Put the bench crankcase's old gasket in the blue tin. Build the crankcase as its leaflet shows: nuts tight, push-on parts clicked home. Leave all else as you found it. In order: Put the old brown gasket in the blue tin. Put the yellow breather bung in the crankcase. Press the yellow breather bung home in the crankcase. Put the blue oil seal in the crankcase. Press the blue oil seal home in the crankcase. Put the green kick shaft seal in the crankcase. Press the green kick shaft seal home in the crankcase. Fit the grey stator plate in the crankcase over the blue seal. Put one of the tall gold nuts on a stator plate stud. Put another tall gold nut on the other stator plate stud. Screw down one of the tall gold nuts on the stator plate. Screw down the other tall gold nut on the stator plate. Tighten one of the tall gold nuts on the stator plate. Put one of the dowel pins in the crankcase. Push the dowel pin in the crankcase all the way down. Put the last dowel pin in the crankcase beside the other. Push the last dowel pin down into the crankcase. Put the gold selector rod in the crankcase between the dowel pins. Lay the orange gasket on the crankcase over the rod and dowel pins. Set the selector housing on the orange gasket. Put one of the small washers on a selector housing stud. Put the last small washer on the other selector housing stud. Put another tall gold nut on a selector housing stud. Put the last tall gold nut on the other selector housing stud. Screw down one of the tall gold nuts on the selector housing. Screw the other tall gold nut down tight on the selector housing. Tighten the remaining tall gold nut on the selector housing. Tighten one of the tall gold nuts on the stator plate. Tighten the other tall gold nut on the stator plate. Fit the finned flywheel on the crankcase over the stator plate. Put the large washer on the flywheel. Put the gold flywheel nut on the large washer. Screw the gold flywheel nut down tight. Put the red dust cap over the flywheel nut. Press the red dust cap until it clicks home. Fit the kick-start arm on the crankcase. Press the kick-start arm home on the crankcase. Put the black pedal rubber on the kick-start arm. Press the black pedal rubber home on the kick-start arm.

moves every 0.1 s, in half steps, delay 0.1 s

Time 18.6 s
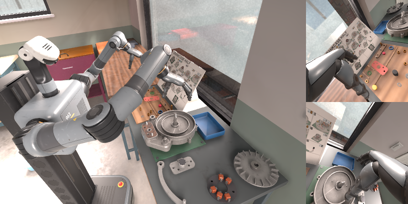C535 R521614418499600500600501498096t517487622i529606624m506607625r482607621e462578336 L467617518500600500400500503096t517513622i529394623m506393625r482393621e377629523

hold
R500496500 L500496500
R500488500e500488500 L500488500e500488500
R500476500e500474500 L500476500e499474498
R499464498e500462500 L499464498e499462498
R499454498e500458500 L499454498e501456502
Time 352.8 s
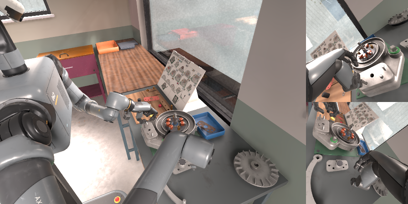C535 R531643347501600499535500594030t517524623i526570625m506570624r487541566e465591258 L486646411517598509414519454010t517472607i526435609m506456575r487459566e386633445

hold
L498502501
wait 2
L501500502
L501504502
L500508500
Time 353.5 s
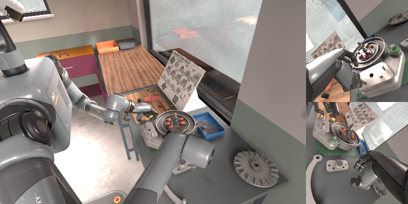C535 R531643347501600499535500594030t517524623i526570625m506570624r487541566e465591258 L486647411518598510414520454010t517472607i526435609m506456575r487459566e386633446

L500512500
L500512500
L500514500t500501501
L500518500
L501522502
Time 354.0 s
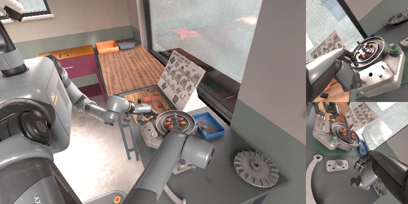C535 R531643347501600500535500594030t517524623i526570625m506570624r487541566e465591258 L486649411518598509414520454008t517470606i526435609m506456575r487459566e385633445

L501526502t501504503
L501528502500500500500t501505504
L501532502t501507505e492496510
L501538502
L502540503t501510506
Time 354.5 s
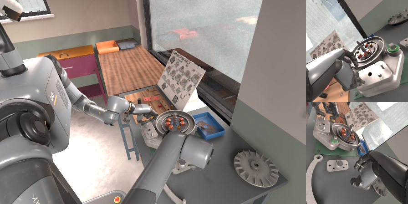C535 R531643347501600500535500594030t517524623i526570625m506570624r487541566e465591258 L486649411518598509414520454005t517467604i526435609m506456575r487459566e385632446

L502542503t501511507
L502542503t501512507
L502546503t501512507
L502544503t502511506
L502538503t502510505
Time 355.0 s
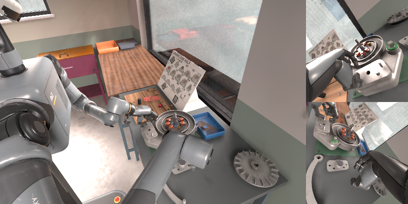C535 R531643347501600500535500594030t517524623i526570625m506570624r487541566e465591258 L486652411518598508413520454009t517472607i526435609m506456575r487459566e384632446

hold
hold
hold
L501524502
L499512503
L501494502
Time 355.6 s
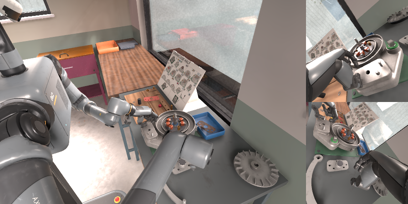C535 R531643347501600500535500594030t517524623i526570625m506570624r487541566e465591258 L486652411517598508413519454010t518473607i526435609m506456575r487459566e384633446

L499476498t500508503
L492466495
L486464492t499496498
L483474492t499493497
L486486492t499493497
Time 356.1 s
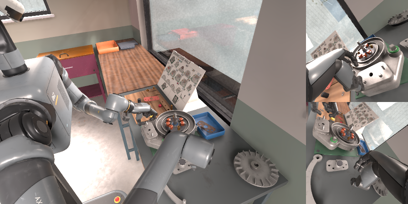C535 R531643347501600500535500594030t517524623i526570625m506570624r487541566e465591258 L484645410518598509414520454016t518479610i526435609m506456575r487459566e385633445

L492494495t499495498
hold
Lt500499500
hold
L501502502
L507502512498502501500
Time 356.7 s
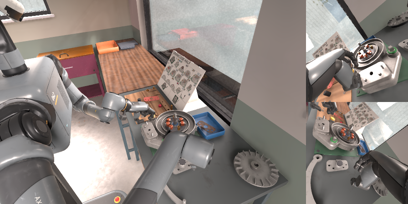C535 R531643347501600499535500594030t517524623i526570625m506570624r487541566e465591258 L482644409518598509414520454010t517473608i526435609m506456575r487459566e385633445

L515504524499504503500e504492518
L523506537499504503500e506488525
L530508549498506504500e505486527
L540510565497508507500
L546512575497510507500
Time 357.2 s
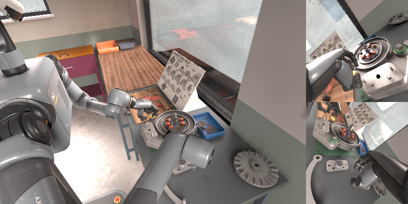C535 R531643347501600500535500594030t517524623i526570625m506570624r487541566e465591258 L488646419515599507411517457010t517473608i526435609m506456575r487459566e386630451

L551514584497510507500
L552516585495510508500
L552518585495512508500
L552522585497512507500e526470535
L551526584499510506500
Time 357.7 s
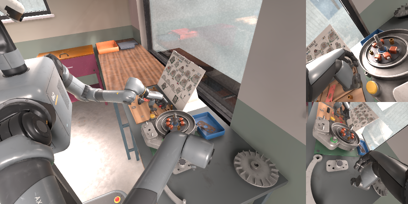C535 R531643347501600500535500594030t517524623i526570625m506570624r487541566e465591258 L502651442508600502406508467010t517473608i526435609m506456575r487459566e392623461

L549530580500510507500
L549530576498510508500
L545528569497508507500
L536524558498506504500
L527522544499506503500
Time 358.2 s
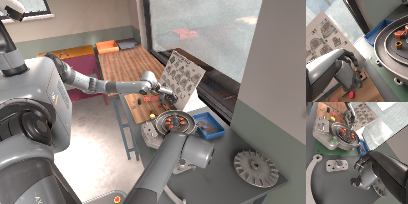C535 R532643347501600499535500594030t517524623i526570625m506570624r487541566e465591258 L515659462501600500403500475010t517473608i526435609m506456575r487459566e402617465

L516522526501504502500
L507522512
L502516503
L500510500500500500500
L499506498
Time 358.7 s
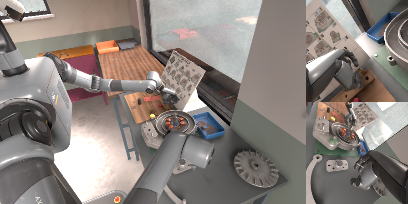C535 R531643347501600499535500594030t517524623i526570625m506570624r487541566e465591258 L519664468499600500403499477010t517473608i526435609m506456575r487459566e405616465

hold
hold
L500500500
L500502500
L502510499
L506520499
